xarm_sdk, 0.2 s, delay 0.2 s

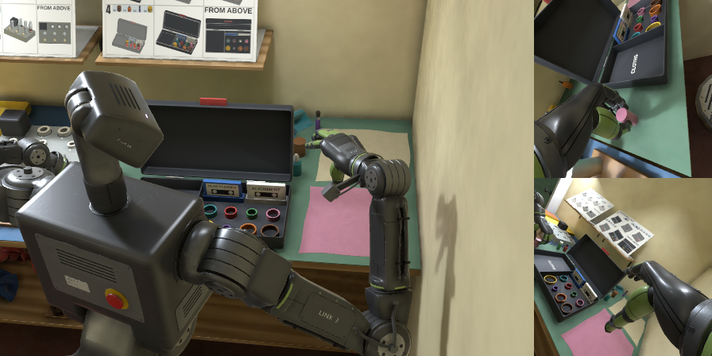R 390 -245 1112, 34 43 -83, 51 66 55, 96, tips 15 -12 123, 21 106 124, 4 106 125, -13 107 122, -28 104 102. L 321 353 863, 0 0 -100, -79 62 0, 19, tips 15 -31 124, 21 -66 125, 4 -64 126, -12 -60 122, -28 -62 109. Base. Camera -602 -618 1953, 69 35 -63, 43 -90 -4
right.set_servo_cartesian([390.5, -244.7, 1112.0, 146.5, 0.3, 142.4])
right.set_gripper_position(850)
right.move_thumb(14.9, -12.0, 123.1)
right.move_index(21.1, 105.6, 124.2)
right.move_middle(3.9, 106.3, 125.3)
right.move_ring(-12.5, 106.7, 121.6)
right.move_little(-28.2, 104.4, 102.2)
left.set_servo_cartesian([320.9, 353.4, 863.4, -179.9, -0.3, -128.0])
left.set_gripper_position(170)
left.move_thumb(15.1, -30.7, 123.7)
left.move_index(21.5, -65.6, 125.4)
left.move_middle(3.5, -64.2, 125.6)
left.move_ring(-12.3, -59.8, 121.9)
left.move_little(-28.0, -61.8, 109.3)
base.move(0.0, 0.0, 0.0)

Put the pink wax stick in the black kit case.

right.set_servo_cartesian([390.4, -244.7, 1112.0, 146.6, 0.3, 142.4])
left.set_servo_cartesian([320.3, 353.1, 865.6, -179.9, -0.3, -128.0])
left.set_gripper_position(37)
left.move_thumb(16.4, -48.0, 118.3)
left.move_index(20.5, -55.5, 122.4)
left.move_middle(4.6, -57.3, 122.6)
left.move_ring(-12.3, -59.3, 121.8)
left.move_little(-27.8, -62.2, 109.3)
base.move(0.0, -0.1, 0.0)
